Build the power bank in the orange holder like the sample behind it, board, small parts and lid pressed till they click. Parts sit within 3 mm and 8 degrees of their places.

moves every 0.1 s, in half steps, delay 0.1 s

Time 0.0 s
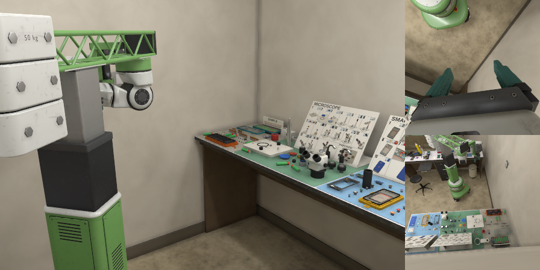C517 R371592637500600500404500527094e351548558

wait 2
R500500502
R498502504502500502500
R494502508504500502500
R492504510504498502500e496512504
R490504514506498504500e494518508
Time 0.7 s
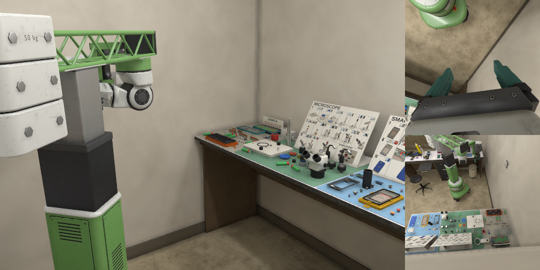C517 R371592638499600502404499527094e350550558

R490506518508498504500e494520510
R488506522508498506500e490522512
R486506524508498506500e488528514
R483508528510496506500e490528516
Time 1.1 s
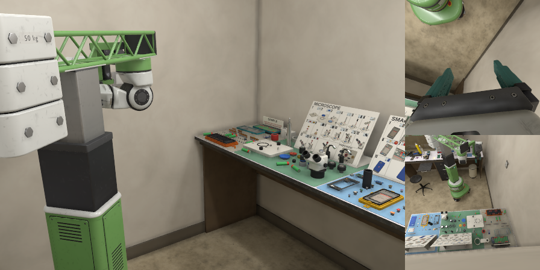C517 R368594642495600507404494526094e348555561

R481508532512496506500e490530512
R481508534514496508500e490536514
R479508538516494508500e490540518
R477510542516494508500
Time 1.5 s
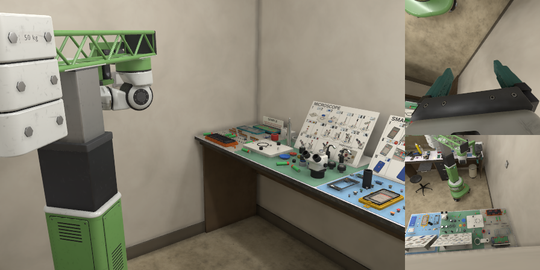C517 R364595649490598516403487522094e346562564

R477508546516492506500e489542526
R477508548518492506500e489556528
R475508549520490508500e491558526
R475508551520488508500e493552532
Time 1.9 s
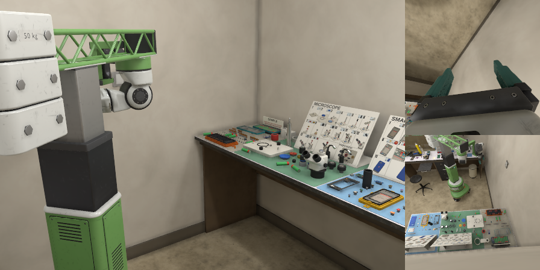C517 R359598659484595528403480514094e344572570

R475508555522488506500e497556536
R475510557522486504500e497560532
R475510557522484504500e499562536
R471510557522484506500e503564536
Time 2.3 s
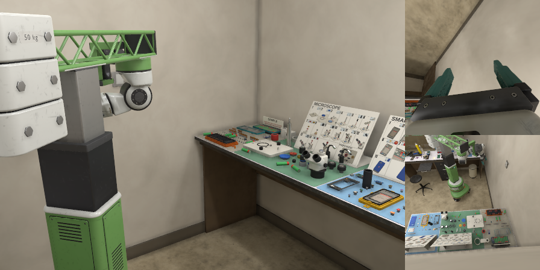C517 R354600671477589540403475500094e344585578

R467510551520486512500e509566536
R461512537514490518500e511556526
R456512521507494526500e514546516
R452508511501494532500e512542510
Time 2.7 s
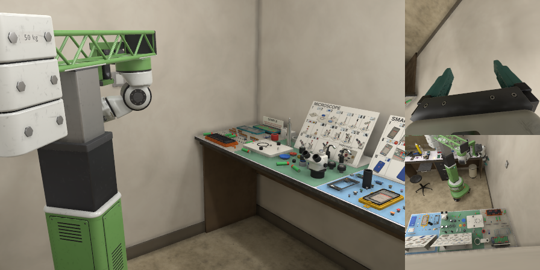C517 R346602681464580548407466488094e346597584

R452504505499494534500e514538512
R450502501497494536500e516538510
R450500497495492536500e518540510
R452496495495490534500e520540512
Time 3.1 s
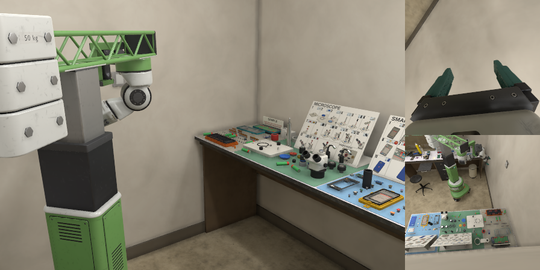C517 R335603682443569545419443485094e349605586

R454492491495488534500e520540512
R456490485493486534500e522542512
R458488481491484532500e524542514
R461484475491482532500e526540515
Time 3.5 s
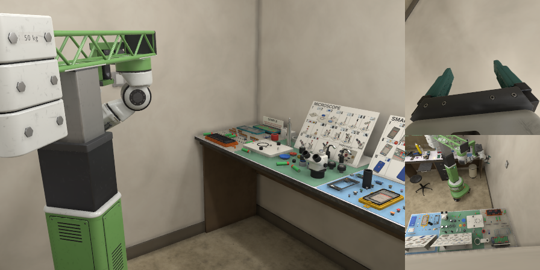C517 R325602680424554536437425481094e354614589

R463482469489478532500e526540515
R467482463489476530500e528542517
R473480457489474526500e530542517
R479480450488472524500e532540515
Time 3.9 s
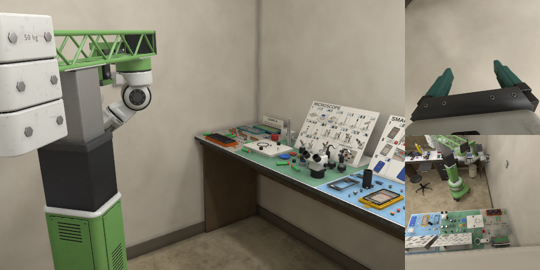C517 R317598673410538519458412479094e360623592

R485478446488470524500e534540515
R491480440486468522500e536540515
R497480434488466518500e536540517
R505480432496464516500e538538523
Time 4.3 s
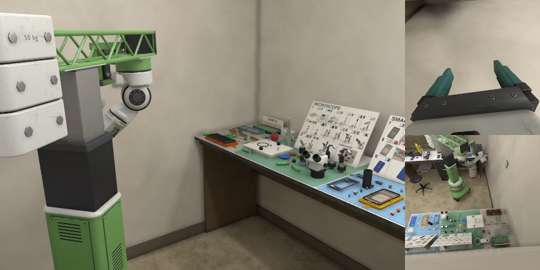C517 R314594660403523495478404481094e368632595

R509476454526464515500e533532537
R508476490560474515500e521518546
R508480520576484516500e509510548
R505484528578488514500e507508548
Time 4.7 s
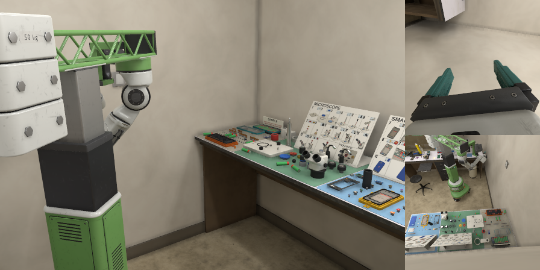C517 R316589654404518479494412453094e373636604

R505486528578490512500e507506544
R505488528578490512500e511504542
R505492528576488510500
R505494524576486508500
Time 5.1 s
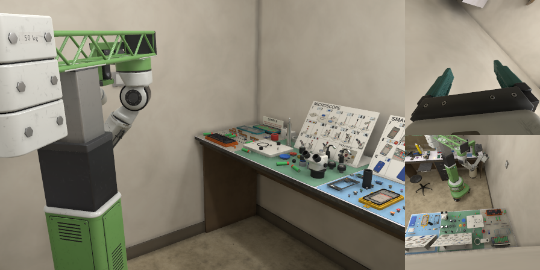C517 R317587660404521483505453412094e375637613

R506494518576484508500
R504496512576482510500
R500498506576478510500
R498500502576476508500e523508534
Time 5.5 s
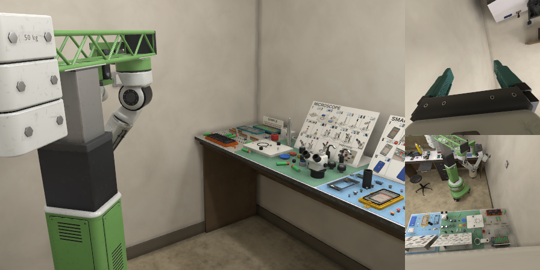C517 R318586664405526484518508402094e378638621

R498502492574472508500
R493506466572460511500e527510531
R486506420566440517500e531514525
R488508384554428521500e532514517
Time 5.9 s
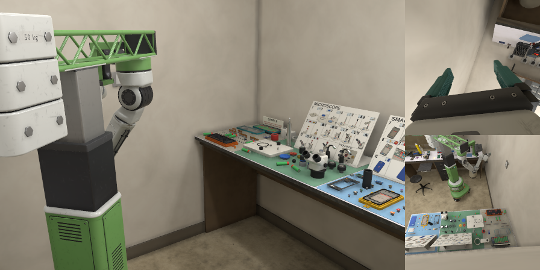C517 R316587658408530474539558429094e384640628

R499506378542430523500e532512517
R505504428520458510500e529508529
R506498500500498494500e527500541
R505496546488526484500e527496545
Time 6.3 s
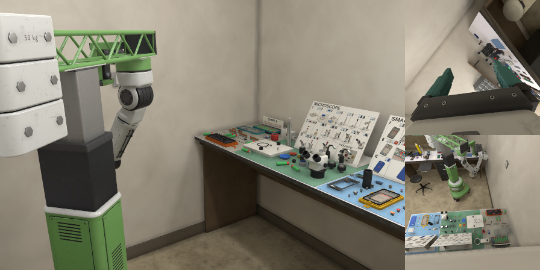C517 R316588640420531448553576463094e390642633

R507496558484534484500e529496545
R509498558484534484500e531498543
R509496548484532484500e529494543
R502494522480524482500e521486544
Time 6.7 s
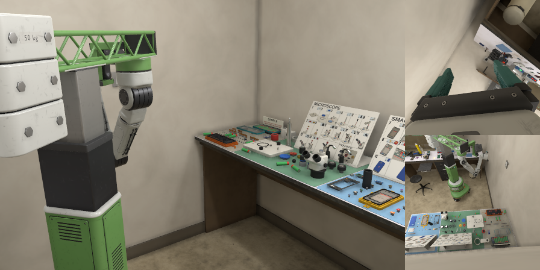C517 R317588652414536464551564443094e397641643

R492494492479514476500e511478548
R491498474479510472500e505472550
R493506468481510470500e505470550
R497514472481512468500e509470550
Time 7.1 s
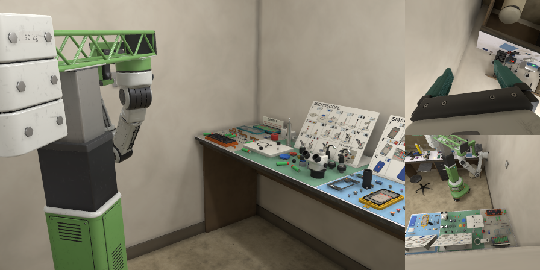C517 R316587650418547468554545428094e399636653

R500522478483514466500e513468550
R504528482485516466500e517468546
R506536486487518466500e519470544
R510542490487520466500e521472542
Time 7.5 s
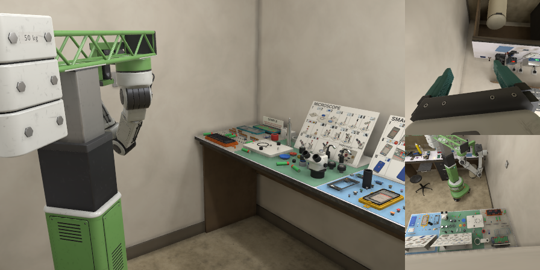C517 R316592645428562470553521418094e402629663

R516546494489522466500e525472541
R520548502491524466500e527470539
R524552514497522468500e531470537
R529554531503516470500e539472537
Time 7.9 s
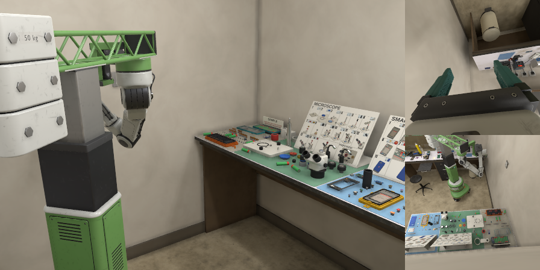C517 R320603645441577475541502409094e408623671

R535554545509512474500e545472537
R539554553512508476500e551474535
R543554555512506476500e551474529
R545552553510506476500e551474527
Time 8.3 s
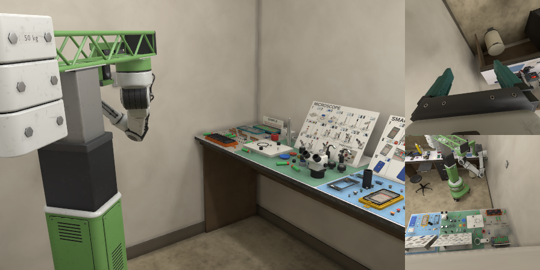C517 R327615655455588485533501406094e419618678

R547550551508508478500e550476523
R549548549508508478500e552478521
R551544547506508480500e548480515
R553542545506506480500e546482513
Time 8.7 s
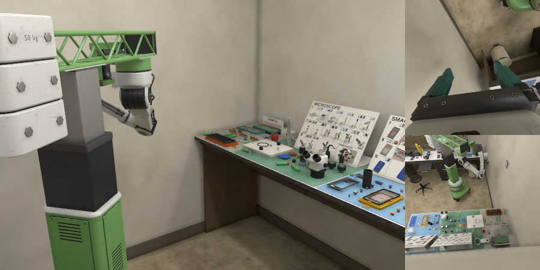C517 R338626665470595493528502404094e430613682

R553540539504506480500e542482511
R551536535504508482500e540480509
R549534533504508484500e538482507
R547532531502506484500e534484505
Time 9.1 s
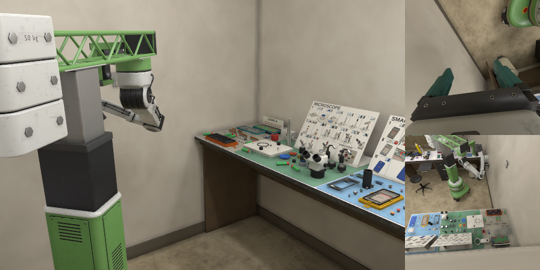C517 R349634674483598497523502403094e439610684

R543528527502506486500e530486505
R542524523502506486500e528488503
R538520519502504488500e524490502
R534518517500504490500e522490502
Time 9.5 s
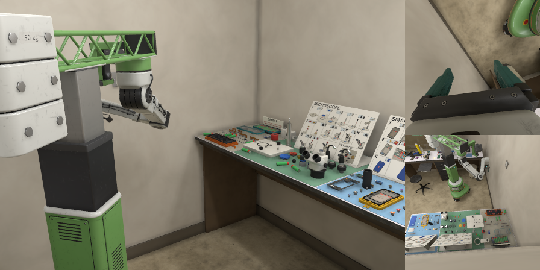C517 R359640679493600499519501402094e445607685

R530516513500504492500e520492500
R524512510500502494500e516492500
R518508508500502494500
R514506504
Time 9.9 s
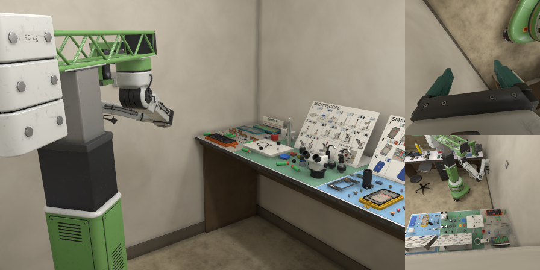C517 R364644682498600500517500401094e449606685

R508502502
hold
R500500500
hold
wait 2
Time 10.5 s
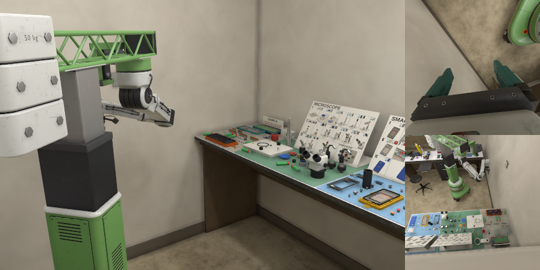C517 R366644683500600500517500401094e450606684

B501500499
B504501496
B508503493
B511504491
B514504488
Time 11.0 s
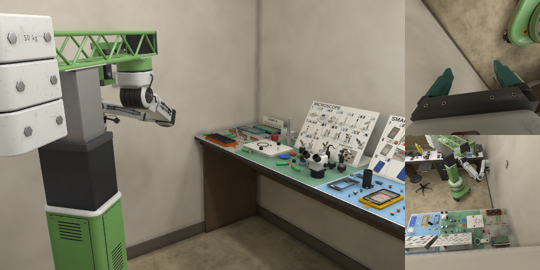C517 R368644686500600500515500401094e453606687

B517505485
B520506483
B523507480
B525507477
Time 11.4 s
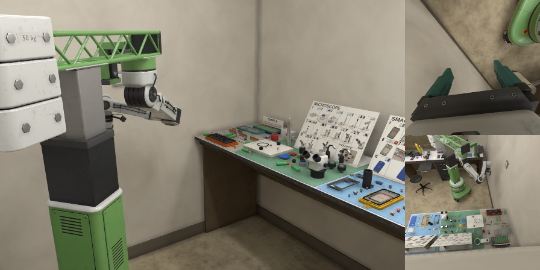C517 R376644696500600500510500401094e461606694

B528508475
B530509474
B533509472
B535509470
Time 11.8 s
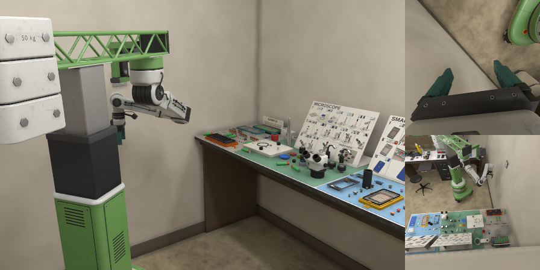C517 R390644711500600500502500400094e475606703

B536510468
B538511466
B539511465
B541511465
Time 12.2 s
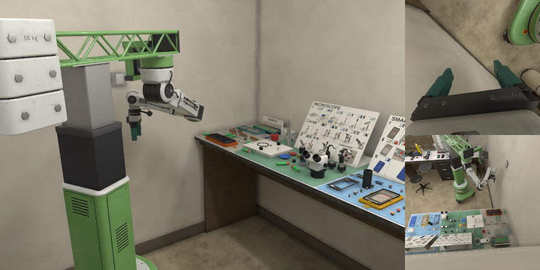C517 R410644730499600500492500400094e494606712

B542512464
B542512463
B542511463
B542511463
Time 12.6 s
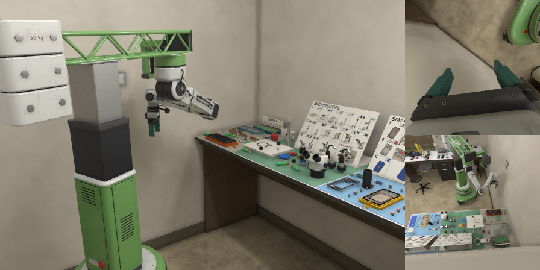C517 R434644747499600500481500402094e516606721

B542512463
R500500500500500498500 B542512463
B542512464
B541511465
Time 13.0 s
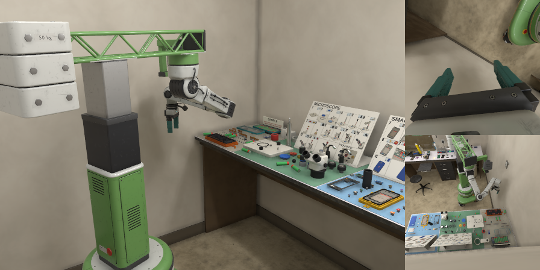C517 R460644763500600500470500405094e538606727

B539511466
B538510467
B536510468
B534510469
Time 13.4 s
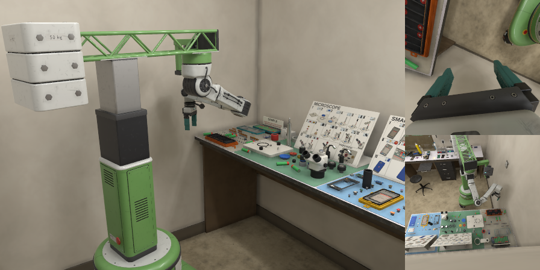C517 R486644774500600500460500409094e559606730

R498498500 B533509471
B531509474
B528508476
B525507478
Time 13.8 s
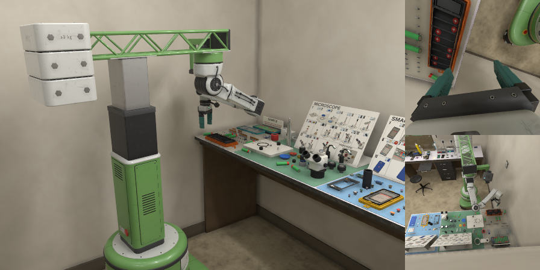C517 R508644781500600500452500412094e576606731

B522507480
B520506482
B517505485
B514504488
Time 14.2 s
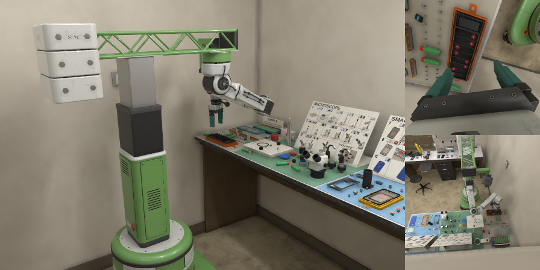C517 R523644785500600500447500415094e587605731

B510503491
B507502494
B504501496
hold
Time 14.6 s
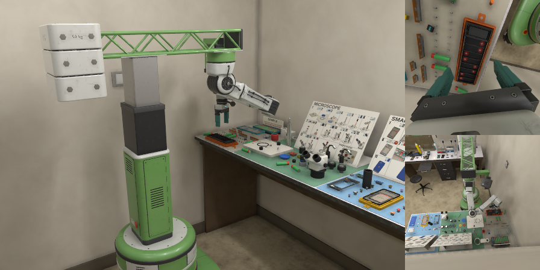C517 R529644786500600500444500417094e592605730

hold
hold
hold
R512504496500504500485e514484492
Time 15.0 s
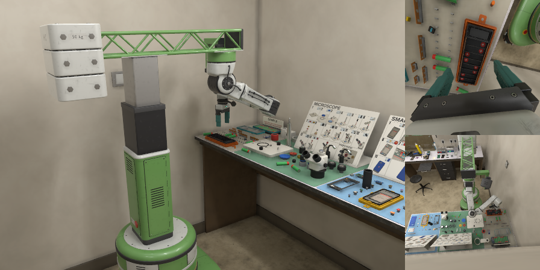C517 R530644786500600500444500417094e592605730

R528510489500508500500e532468479
R552518479500516500500e549454459
R575526472500522500500e549472435
R591530468500526500500e542498415
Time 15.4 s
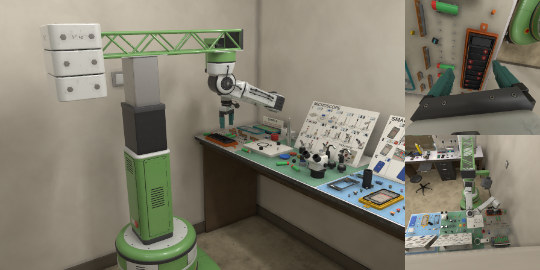C517 R540648782500600500436500423080e600599722

R595534466500528500500e532514407
R597536464500530500500e526516405
R593536466500528500500e518516410
R579534470500524500500e512512426
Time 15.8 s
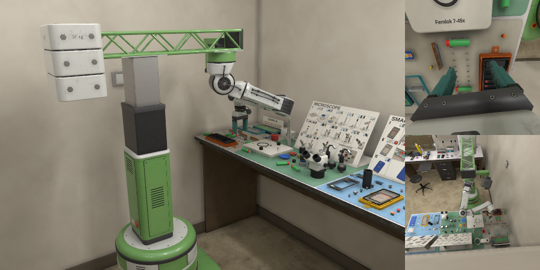C517 R561656775500600500421500439079e606602702

R560530477500518500500
R540526487500512500500
R520518492
R506510496500502498500
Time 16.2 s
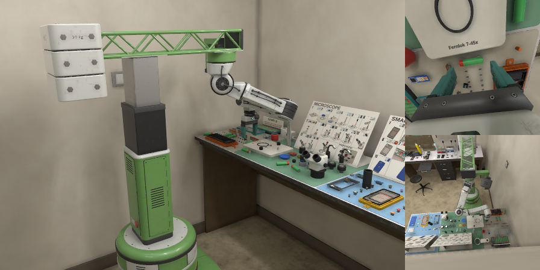C517 R570662771499600500415499447079e606604693

hold
R500500500
hold
R500502500
R500512502
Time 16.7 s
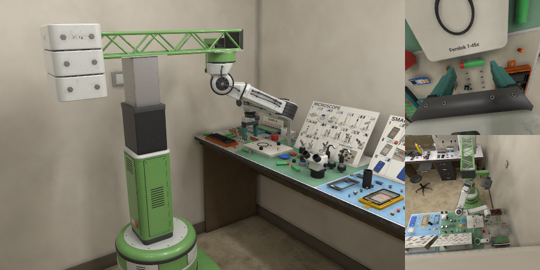C517 R570662771500600500415500447079e606604693

R500524502
R500528500
R500524500
R498518500
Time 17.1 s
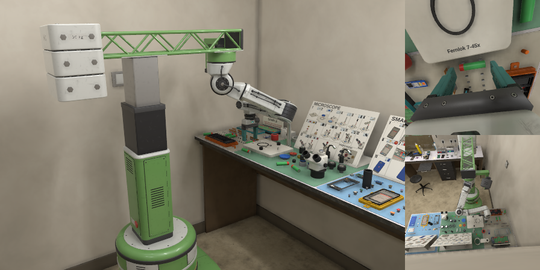C517 R570667771500600500415500447079e605606693

R498512500
R500506500
hold
hold
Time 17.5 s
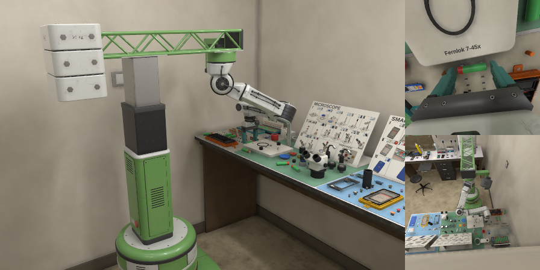C517 R570670771500600500415500447079e605607693

R500498500500500500481
hold
hold
hold
hold
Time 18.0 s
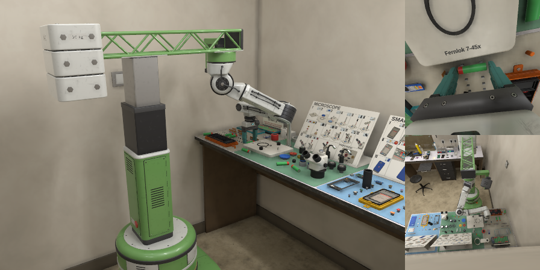C517 R570669771500600500415500447065e605607693

hold
hold
R500500500500500500495
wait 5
R498486500
R494470502
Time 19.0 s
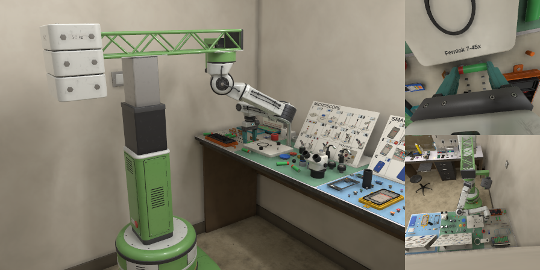C517 R570669771500600500415500447064e605607693

R476460515
R453462531
R429470549e486496578
R411478558e474500595
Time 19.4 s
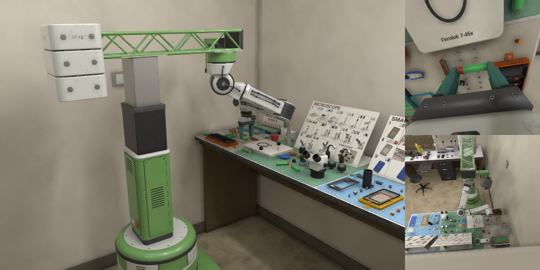C517 R561661777500600500415500447064e604605703

R405486564e464504601
R405490564e454506601
R405492564e448504597
R403490564e444500595
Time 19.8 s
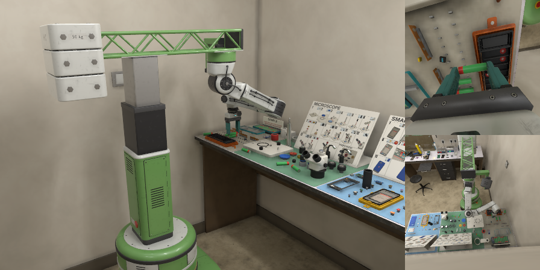C517 R541658791500600499415500447064e595606725

R405492564e438498591
R407494562e436494583
R419498554
R433502545
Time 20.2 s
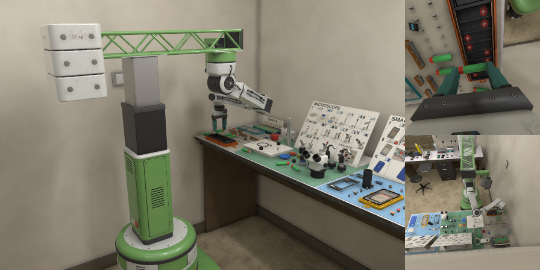C517 R521658805501600499415500447064e581605744

R455506531
R476510517
R492508506
hold
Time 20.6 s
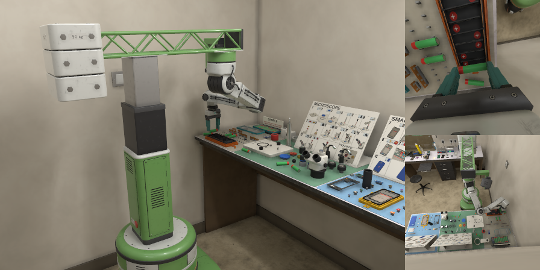C517 R515659809500600500415500447064e575605749

hold
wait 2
R498510500
R498522500
R498526500
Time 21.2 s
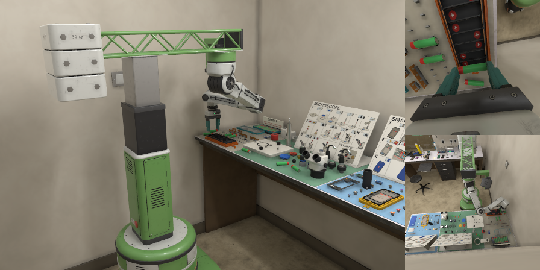C517 R515661809500600500415500447064e575607748

R500522500
R500516500
R500512500500500500510
R500506500500500500508
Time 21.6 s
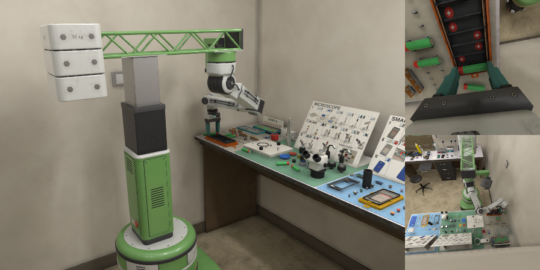C517 R515665809500600500415500447064e574608748

hold
hold
hold
hold
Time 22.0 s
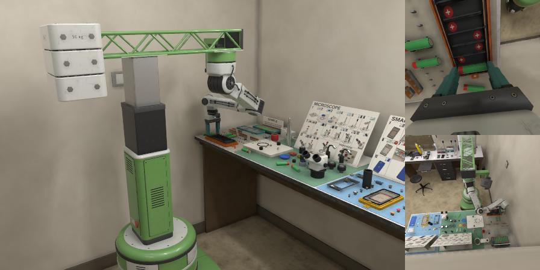C517 R515666809500600500415500447072e574609747

hold
hold
R500488500
R502478498500498500500
R520474496500490500500e522480496
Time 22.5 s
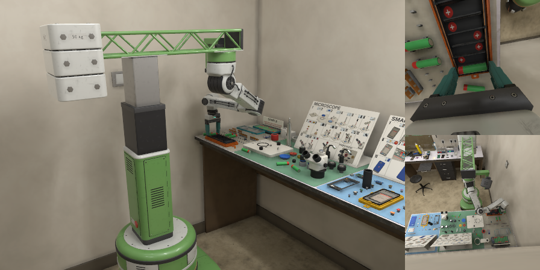C517 R515664809500600500415500447072e574608748

R542478497500480500464e536474487
R574484494500464500500
R598490490500452500500
R612494490500446502500
